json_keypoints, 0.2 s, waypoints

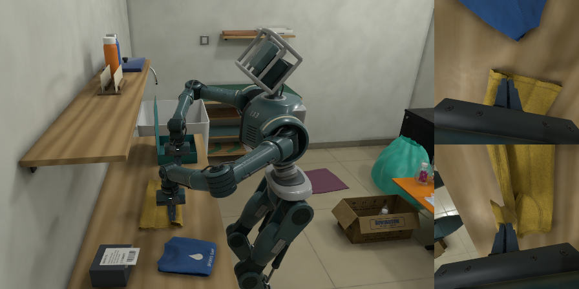R 430 -84 132, 0 0 -100, 100 -1 0, 2. L 465 164 44, 0 1 -100, 100 -1 0, 2. Base. Camera 438 1266 866, -13 -90 -42, -99 14 0
{"right": {"points": [429.7, -84.4, 252.2, 419.0, -83.8, 132.2, 441.5, -83.9, 132.3]}, "left": {"points": [465.4, 162.7, 164.2, 476.2, 163.5, 44.2, 453.9, 163.7, 44.2]}, "base": [0.0, 0.0, 0.000]}

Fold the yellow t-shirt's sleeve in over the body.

{"right": {"points": [455.5, -84.5, 242.5, 435.6, -84.0, 123.5, 460.1, -84.2, 122.0]}, "left": {"points": [472.1, 162.7, 161.7, 479.7, 163.5, 41.3, 455.3, 163.7, 42.3]}, "base": [-0.5, -0.1, 0.000]}
